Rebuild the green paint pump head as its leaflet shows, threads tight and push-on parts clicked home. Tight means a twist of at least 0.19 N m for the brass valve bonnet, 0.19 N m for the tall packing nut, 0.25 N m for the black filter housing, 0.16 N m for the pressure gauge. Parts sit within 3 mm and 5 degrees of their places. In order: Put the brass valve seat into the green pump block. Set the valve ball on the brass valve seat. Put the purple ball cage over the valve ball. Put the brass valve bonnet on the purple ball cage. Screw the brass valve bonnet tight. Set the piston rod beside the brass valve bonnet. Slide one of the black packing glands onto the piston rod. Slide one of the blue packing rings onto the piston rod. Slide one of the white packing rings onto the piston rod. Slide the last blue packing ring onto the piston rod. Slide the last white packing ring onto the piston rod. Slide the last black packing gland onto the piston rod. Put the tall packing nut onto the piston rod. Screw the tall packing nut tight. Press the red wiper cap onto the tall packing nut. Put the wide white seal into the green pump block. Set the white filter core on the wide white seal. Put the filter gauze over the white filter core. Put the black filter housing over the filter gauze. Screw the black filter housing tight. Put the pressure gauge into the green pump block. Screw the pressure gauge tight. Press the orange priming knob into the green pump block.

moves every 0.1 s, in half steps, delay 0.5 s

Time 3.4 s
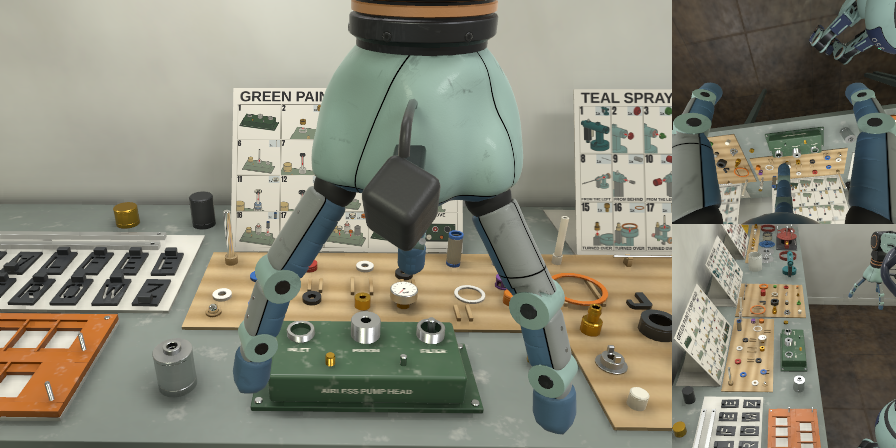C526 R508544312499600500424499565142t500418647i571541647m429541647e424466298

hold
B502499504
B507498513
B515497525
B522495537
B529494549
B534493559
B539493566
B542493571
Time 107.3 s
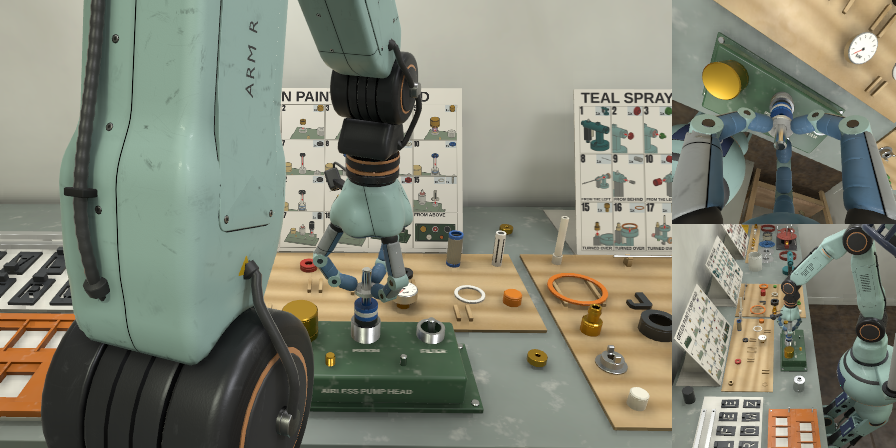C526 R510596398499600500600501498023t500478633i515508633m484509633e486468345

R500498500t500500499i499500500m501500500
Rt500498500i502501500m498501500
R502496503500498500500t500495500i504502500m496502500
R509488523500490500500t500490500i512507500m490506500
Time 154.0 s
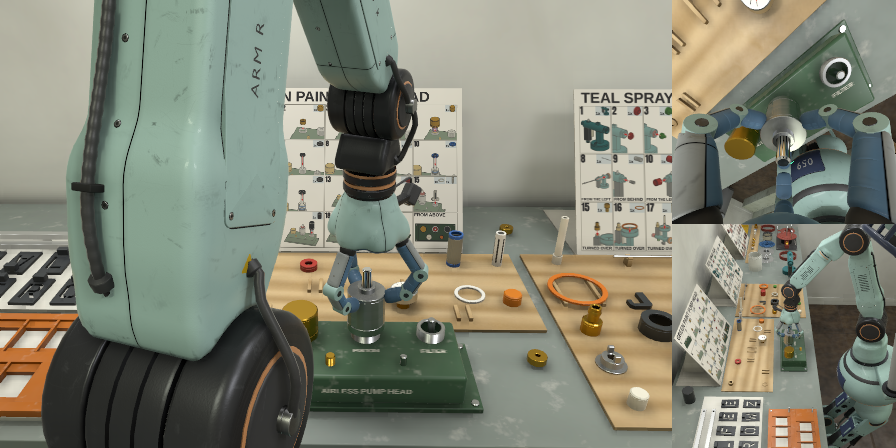C526 R509598397500600500530500404041t500471634i525513632m476514632e486469346

R500500500500500500500
hold
hold
hold
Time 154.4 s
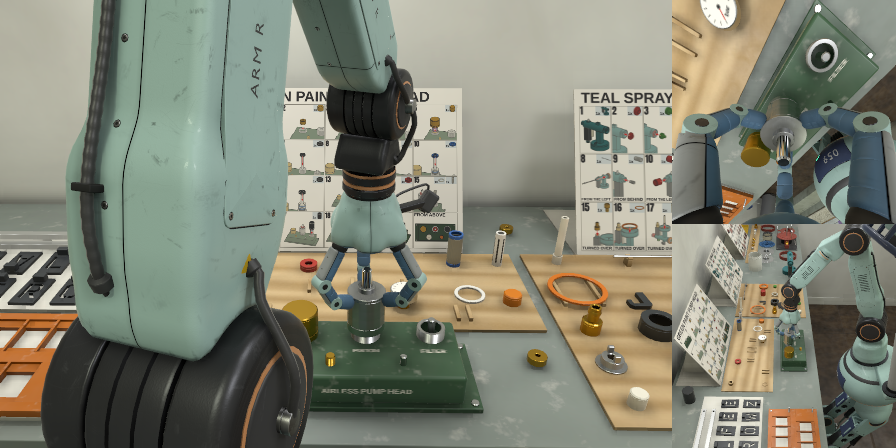C526 R509598397500600500498500400041t500471634i526512632m477515632e486469346

hold
Ri487497495
R500498500t500503499i493499498m505496498
Rt500499500i500500501m500500501
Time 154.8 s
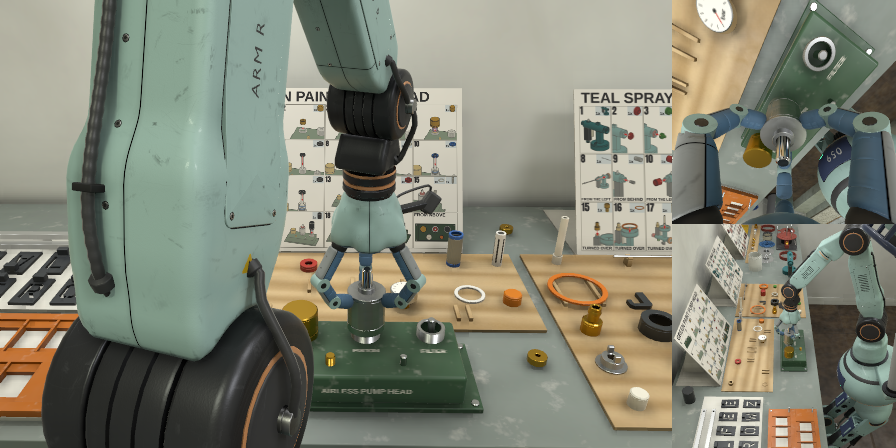C526 R509598397500600500497500400041t500471633i526512632m476514632e486469346

R500496500t500498500i502501500m498501500
R500492500500500500500t500497500i503502501m497502500
R500472500500494500500
R499446503500488500500i501501500
R495424515500486500500i500501500m499500500
R489414529500486500500i500502500
R481436555500486500500
R473466581500486500500
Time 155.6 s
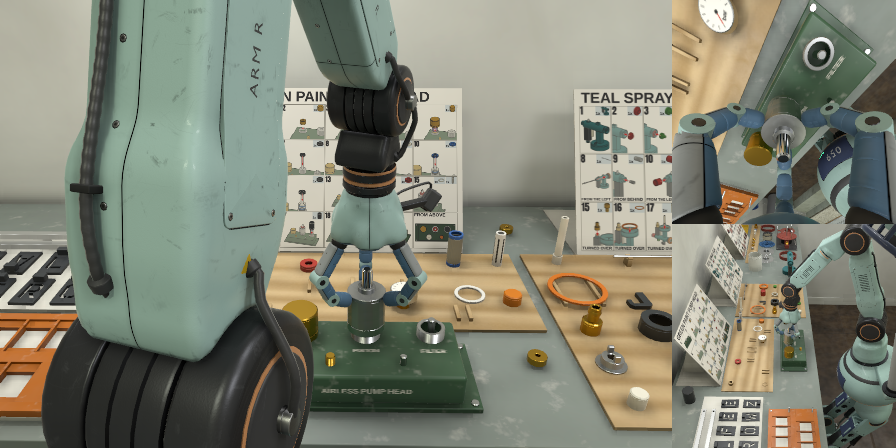C526 R509596397500600500497500400047t500468634i528513633m474516633e485468345

R470502592498486501500i500501500
R469526594500486500500t500501499
R471544589501486502500
R472554583503486501500
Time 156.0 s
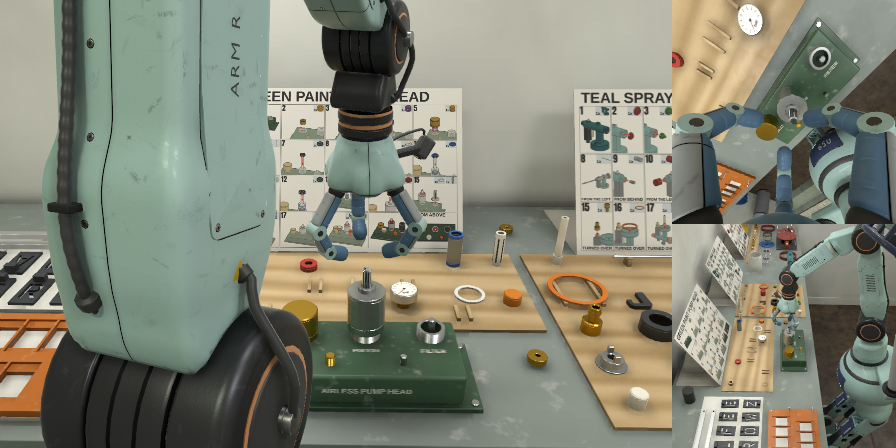C526 R507579404500600500509500400049t500467634i528515633m472516633e482466337

R473560581503484501500
R475562580503486501500
R475564580503490501500
R474566578
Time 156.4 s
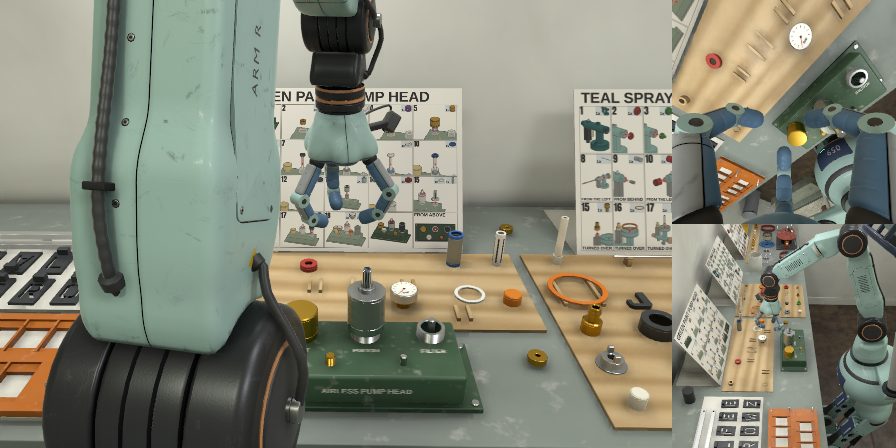C526 R500583424500600499520499402049t500468633i528516633m472516633e484472353

R474568575502498499500
R478570569
R484564549
R491554528
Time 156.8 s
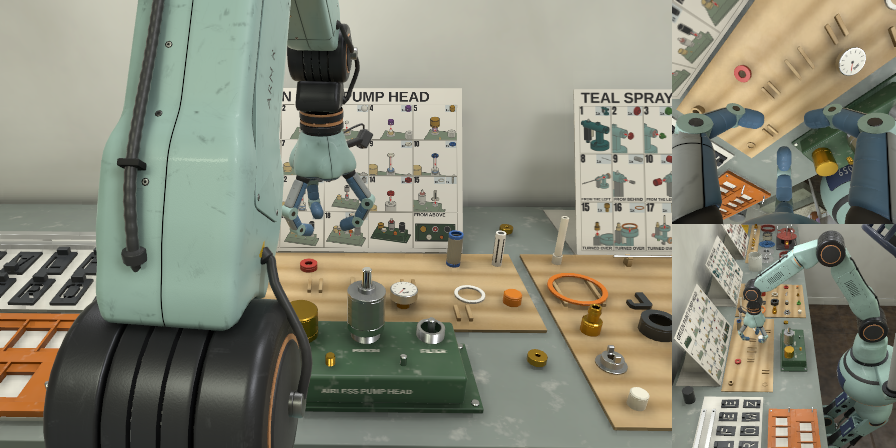C526 R495594439500600500529500404048t500468633i528516633m472516633e484479367

R498530513
R499510503501500502500
hold
hold
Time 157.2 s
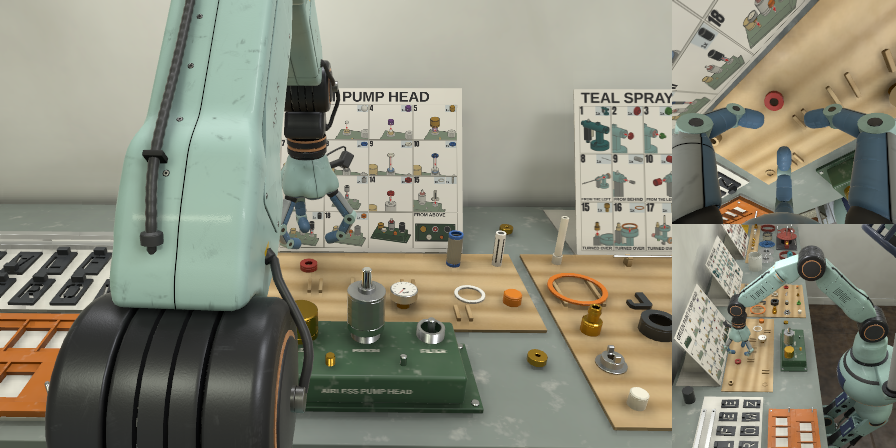C526 R489610455501600499531499405048t500468633i528516633m472516633e483495386

hold
hold
hold
R503516501t500504500i495498500m504497500
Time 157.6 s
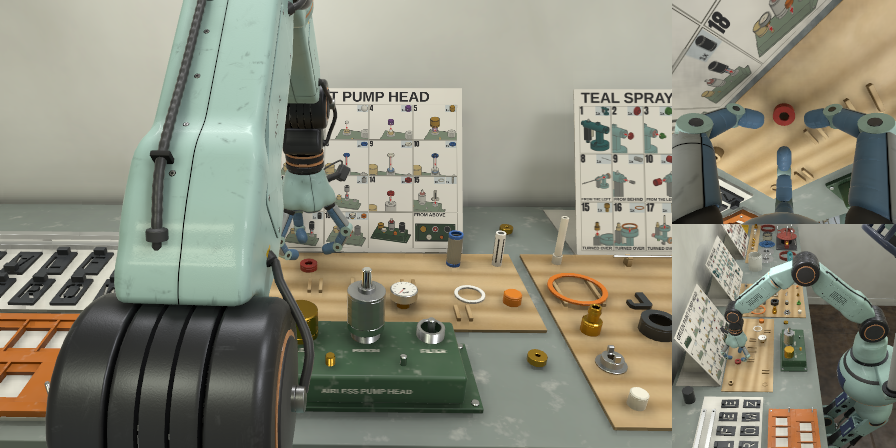C526 R488614457500600500531500405048t500468633i528516633m472516633e483498388

R504530500
R503530501m504497500
R500524500i495497500m505498500
R500514500t500507500i496497500m505498500
Rt500506500i496497500m505498500
Ri495497500m504497500
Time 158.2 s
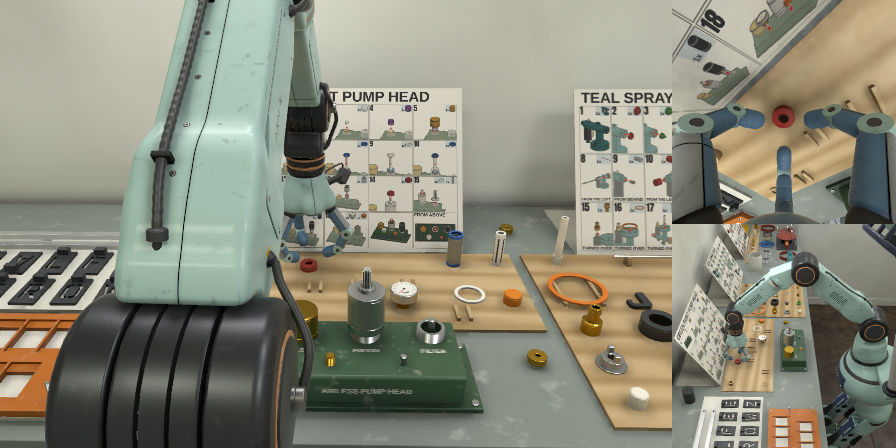C526 R489617457500600500531500405043t500471633i525515633m475514633e483500389

Rt500503500i495497500m504497500
Rt500503500i495497500m504497500
Rt500503500i495497500m505497500
Rt500498500i495497500m500501500
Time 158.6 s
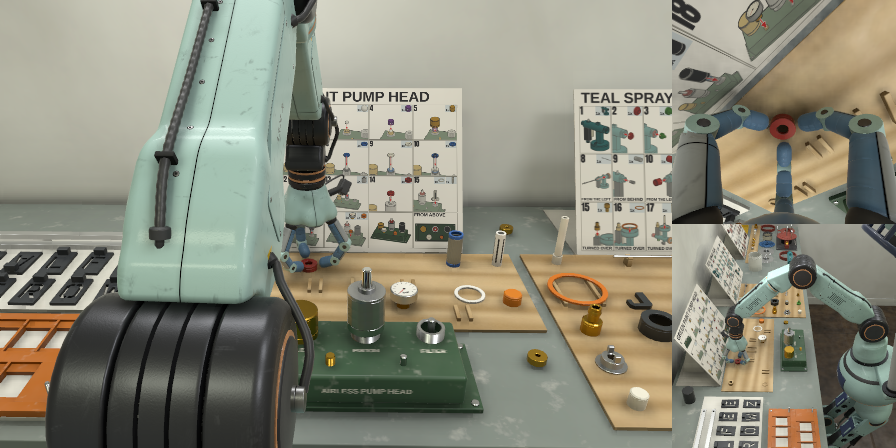C526 R489620457500600500531500405033t500475633i521512633m479512633e483501391

Rt500502497i495497496m505497496
Rt500503497
hold
Rt500504498i495498496m506497496
